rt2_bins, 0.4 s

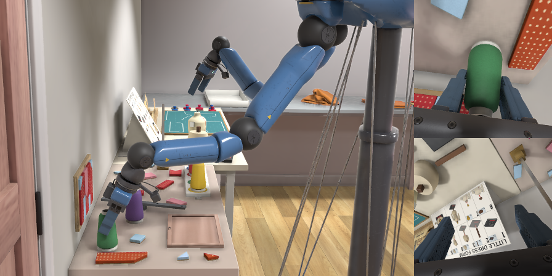R 642 -300 324, 48 -4 -88, 7 100 0, 94. L 566 621 70, 41 14 -90, -33 95 0, 50. Base. Camera -121 1815 646, 31 -92 -23, -95 -32 2

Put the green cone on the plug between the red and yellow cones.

0 128 128 128 128 128 128 0 118 92 160 128 128 128 146 128 128 128
